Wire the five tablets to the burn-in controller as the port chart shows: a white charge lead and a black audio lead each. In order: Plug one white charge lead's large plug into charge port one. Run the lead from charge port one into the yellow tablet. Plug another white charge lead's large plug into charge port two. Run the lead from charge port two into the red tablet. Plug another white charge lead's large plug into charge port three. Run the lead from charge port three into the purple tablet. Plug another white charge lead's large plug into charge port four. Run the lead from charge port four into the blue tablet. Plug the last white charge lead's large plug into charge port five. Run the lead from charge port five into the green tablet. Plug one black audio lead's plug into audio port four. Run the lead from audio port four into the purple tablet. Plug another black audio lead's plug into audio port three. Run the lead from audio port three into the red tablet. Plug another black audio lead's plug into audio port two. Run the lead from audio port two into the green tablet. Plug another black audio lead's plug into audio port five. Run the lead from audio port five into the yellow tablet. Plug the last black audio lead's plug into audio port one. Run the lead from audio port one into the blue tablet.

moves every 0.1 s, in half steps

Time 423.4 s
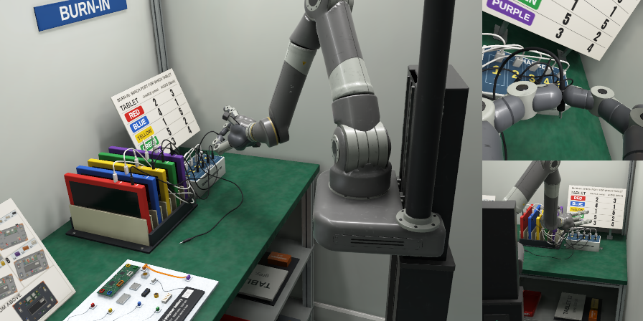C525 R469658648437528572554449567000t500487658i530595677m500510661r470595676e550547589

R436552501499510546500e425610593
R435556503499512546500e420620578
R434562507496514547500e415628561
R436566507493514544500e420628546
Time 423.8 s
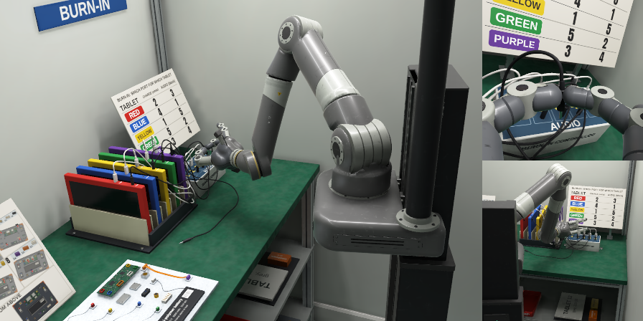C525 R455670649437507577574473562000t500487658i530595677m500510661r470595676e533573606

R442564507493514538500e444624540
R452558509493512532500t500518488m500473480e467614533
R468546508494510523500
R479532505495506513500
